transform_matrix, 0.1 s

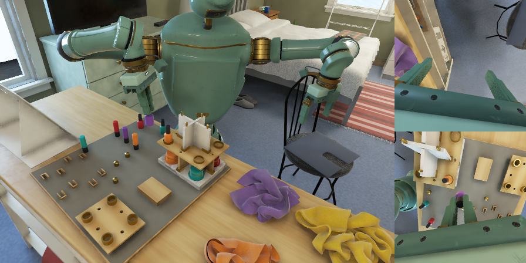R 526 -219 241, 9 19 -98, 93 -38 1, 13. L 477 344 174, 0 0 -100, -38 92 0, 110. Camera 1190 -161 634, -81 11 -58, 10 99 5
right matrix: 0.369 0.925 0.087 0.526 0.907 -0.379 0.186 -0.219 0.205 0.011 -0.979 0.241; gripper: 0.013
left matrix: -0.923 -0.385 -0.002 0.477 -0.385 0.923 0.000 0.344 0.002 0.001 -1.000 0.174; gripper: 0.110

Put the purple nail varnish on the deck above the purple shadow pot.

right matrix: 0.253 0.966 0.056 0.498 0.945 -0.259 0.198 -0.177 0.206 0.003 -0.979 0.261; gripper: 0.000
left matrix: -0.923 -0.386 -0.001 0.477 -0.386 0.923 -0.001 0.344 0.001 -0.001 -1.000 0.174
